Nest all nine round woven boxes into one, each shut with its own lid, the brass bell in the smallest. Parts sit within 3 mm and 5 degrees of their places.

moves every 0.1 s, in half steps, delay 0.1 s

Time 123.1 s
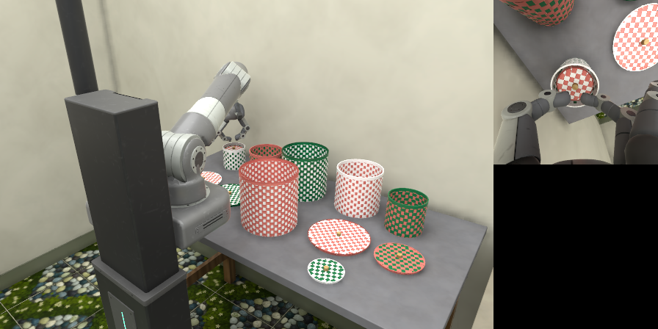C524 R480646651500600500406500466015t500479658i530624658m500518660r470624657e485561554

Rt500483514i500492506m500518513r500491508
Rt500458521i500485511m500544520r500479515
Rt500441516i500477515m500558514r500474517
Rt500446505i500475514m500551504r500476514
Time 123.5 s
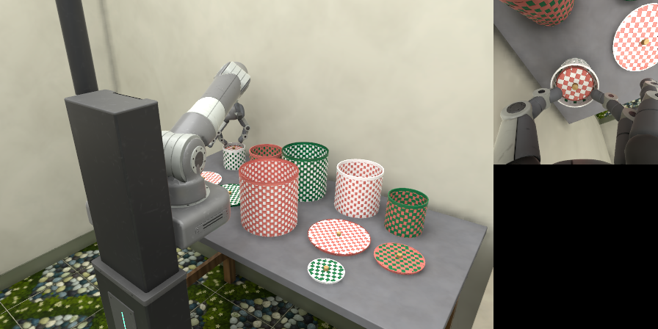C524 R480646651500600500406500466093t500443680i530609669m500560681r470606671e485561554

Rt500468497m500529497r500485507
Rt500483495m500513497r500492503
Rr500497501
hold
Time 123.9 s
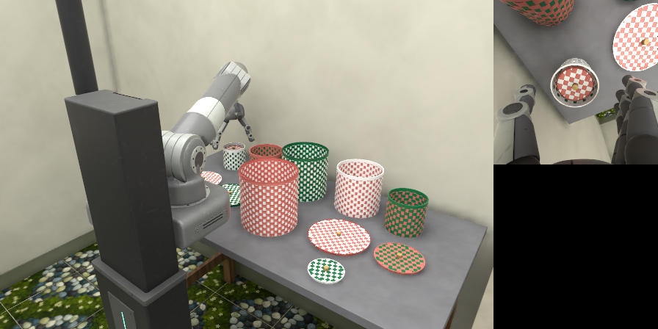C524 R480646651500600500406500466152t500410677i530591678m500590678r470591678e485561554

R501490498t500506499i500491500m500492500r500491500
R501474496t500512500i500487500m500488500r500488500
R504460489500504500500t500511500i500489500m500489500r500489500
R510452476500510500500t500509499i500490499m500490499r500489499
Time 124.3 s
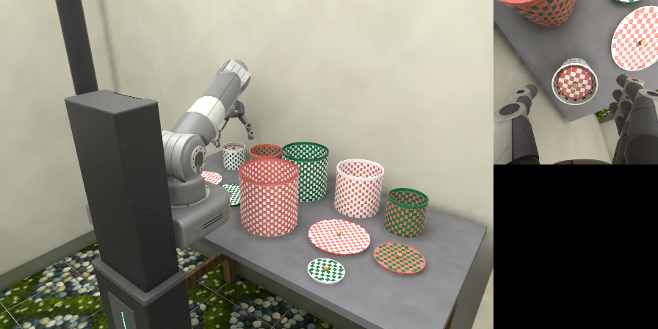C524 R480643651500600500406500466139t500417676i530580679m500580679r470580678e485559553

R517452459500520500500t500507500i500489500m500489500r500489500
R523458440500530500500t500506500i500489500m500489500r500489500
R527464429499534502500t500506500i500488500m500489500r500488500
R526468424499534502500t500507500i500489500m500489500r500488500
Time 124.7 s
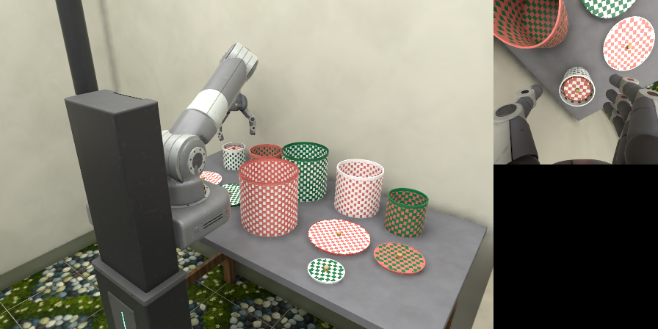C524 R485632638500600501401501487115t500427676i530565678m500565678r470565678e494542541

R528472425497534501500t500508500i500489500m500489500r500488500e535442438
R528476427497536501500t500509499i500488500m500489500r500488500e530450440
R528478427497536501500t500510499i500488500m500489500r500488500
R528478425497536501500t500510500i500488500m500488500r500488500
